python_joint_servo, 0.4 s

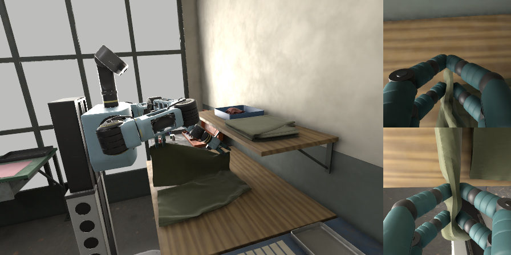R joints 98 -9 -85 103 -81 92 23, 246 127 238, 0 -1 -100, 0 -100 1, 1, tips 18 0 130, 19 17 130, -19 16 130, -19 -1 130. L joints 89 37 -113 98 -151 51 -2, 631 132 130, 76 -7 -64, -9 -100 0, 0, tips 19 4 131, 19 -5 133, -19 -6 132, -19 10 131. Torso joints 660. Base. Camera 160 -912 589, 24 94 -25, 96 -27 -8
right.servo_j([1.714, -0.163, -1.490, 1.796, -1.421, 1.602, 0.393])
right.gripper.move(0.001)
right.move_thumb(0.018, 0.000, 0.130)
right.move_index(0.019, 0.017, 0.130)
right.move_middle(-0.019, 0.016, 0.130)
right.move_ring(-0.019, -0.001, 0.130)
left.servo_j([1.552, 0.646, -1.964, 1.711, -2.630, 0.884, -0.031])
left.gripper.move(0.000)
left.move_thumb(0.019, 0.004, 0.131)
left.move_index(0.019, -0.005, 0.133)
left.move_middle(-0.019, -0.006, 0.132)
left.move_ring(-0.019, 0.010, 0.131)
torso.move(0.660)
base.move(0.000, 0.000, 0.000)

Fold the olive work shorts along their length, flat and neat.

right.servo_j([1.717, -0.181, -1.490, 1.776, -1.422, 1.601, 0.392])
right.gripper.move(0.000)
right.move_thumb(0.018, 0.020, 0.117)
right.move_index(0.019, -0.013, 0.113)
right.move_middle(-0.019, -0.015, 0.113)
right.move_ring(-0.019, 0.028, 0.109)
left.servo_j([1.551, 0.661, -1.966, 1.716, -2.635, 0.876, -0.035])
left.move_thumb(0.019, -0.019, 0.117)
left.move_index(0.019, 0.031, 0.107)
left.move_middle(-0.019, 0.028, 0.107)
left.move_ring(-0.019, -0.023, 0.110)
base.move(0.000, -0.004, 0.000)
